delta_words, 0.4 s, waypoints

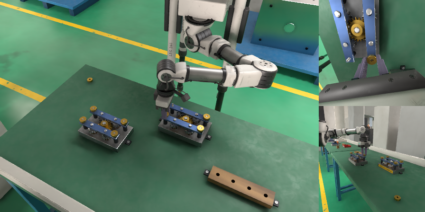R 20 792 705, 0 100 0, -31 0 -95, 27. Base. Camera 887, -1 73 69, 100 1 0

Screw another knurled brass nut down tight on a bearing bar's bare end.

R left 1 up 1 cw 52 close 10
